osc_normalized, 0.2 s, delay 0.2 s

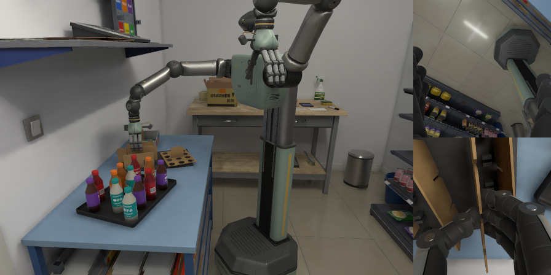R 687 -234 111, 3 11 -99, 29 95 11, 0, tips 0 -9 145, 23 5 146, 0 5 146, -23 6 146. L 386 457 541, 0 0 -100, 0 -100 0, 126, tips 0 76 145, 23 -74 147, 0 -74 147, -23 -74 147. Base. Camera 948 1180 636, -42 -85 -32, -90 45 -1

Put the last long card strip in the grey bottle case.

[-0.036, -0.076, 0.180, -0.004, 0.001, 0.088, 1.00, 0.000, 0.000, 0.000, 0.000, 0.000, 0.000, 0.000, 0.000, 0.000, 0.000, 0.000, 0.000, -0.002, 0.002, 0.000, 0.000, 0.000, 0.000, -1.00, 0.000, 0.000, 0.000, 0.000, 0.000, 0.000, 0.000, 0.000, 0.000, 0.000, 0.000, 0.000, 0.000, 0.000, 0.000]
